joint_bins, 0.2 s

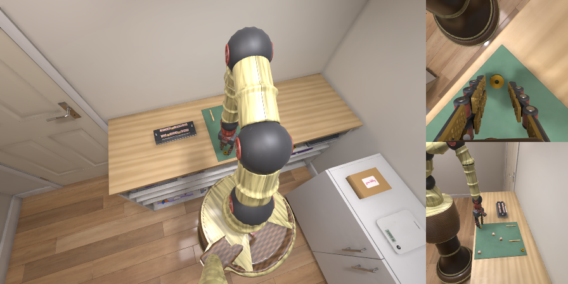R joints 33 19 44 110 -1 6 -145, 352 -207 62, -1 0 -100, 91 40 -1, 37. Torso joints 402. Base. Camera 28 147 1016, 38 -30 -88, -62 -79 0

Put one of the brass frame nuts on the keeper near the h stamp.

127 128 128 128 128 128 129 72 128 128 128 128
